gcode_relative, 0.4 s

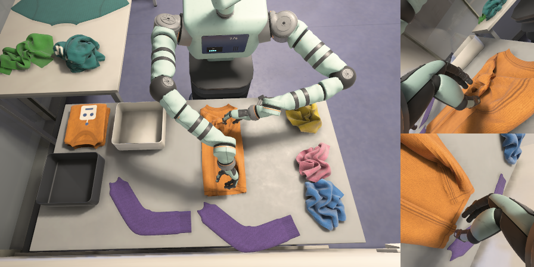R 662 -32 826, 29 -50 -82, 38 84 -38, 26, tips 13 20 104, 18 59 105, 3 59 105. L 392 20 831, 0 -33 -94, 1 94 -33, 27, tips 13 -20 104, 18 -59 106, 3 -59 105. Base. Camera 897 -98 1797, -42 -2 -91, 3 100 -3

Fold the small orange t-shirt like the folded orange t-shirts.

T1 G91 G1 X-15.6 Y-2.7 Z25.0 A3.6 B3.0 C-6.8 S31.1
T1 M100 (thumb) -0.1 -1.2 0.0
T1 M100 (index) 0.0 1.6 -0.1
T1 M100 (middle) 0.0 1.5 0.0
T2 G91 G1 X3.0 Y15.3 Z21.2 A5.6 B2.2 C9.0 S31.1
T2 M100 (thumb) -0.2 2.3 0.1
T2 M100 (index) 0.0 -1.3 0.0
T2 M100 (middle) 0.0 -1.6 0.0
